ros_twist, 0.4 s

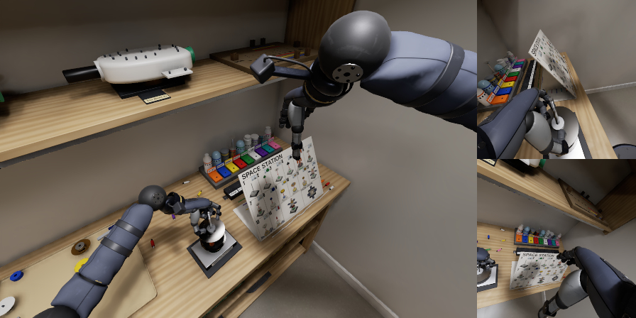R 492 -129 528, 0 0 -100, 100 0 0, 96, tips 15 -12 123, 21 106 124, 4 106 125, -13 107 122, -28 104 102. L 496 78 169, -31 -34 -89, -74 67 0, 30, tips 17 -17 111, 15 -80 115, 6 -44 74, -10 -40 66, -21 -39 60. Base. Head -2 41. Camera 135 -3 776, 76 -3 -65, -3 -100 0

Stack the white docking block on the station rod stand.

right_twist: {linear: {x: 0.000, y: 0.000, z: 0.000}, angular: {x: 0.00, y: 0.00, z: 0.00}}
right_gripper: {position: 0.096}
right_thumb: {thumb_x: 0.000, thumb_y: 0.000, thumb_z: 0.000}
right_index: {index_x: 0.000, index_y: 0.000, index_z: 0.000}
right_middle: {middle_x: 0.000, middle_y: 0.000, middle_z: 0.000}
right_ring: {ring_x: 0.000, ring_y: 0.000, ring_z: 0.000}
right_little: {little_x: 0.000, little_y: 0.000, little_z: 0.000}
left_twist: {linear: {x: 0.000, y: 0.000, z: 0.000}, angular: {x: 0.00, y: 0.00, z: 0.00}}
left_gripper: {position: 0.071}
left_thumb: {thumb_x: -0.006, thumb_y: 0.056, thumb_z: 0.009}
left_index: {index_x: 0.002, index_y: -0.047, index_z: 0.004}
left_middle: {middle_x: 0.000, middle_y: 0.000, middle_z: 0.000}
left_ring: {ring_x: 0.000, ring_y: 0.000, ring_z: 0.000}
left_little: {little_x: 0.000, little_y: 0.000, little_z: 0.000}
cmd_vel: {linear: {x: 0.000, y: 0.000}, angular: {z: 0.000}}
head: {pan: 0.00, tilt: 0.00}
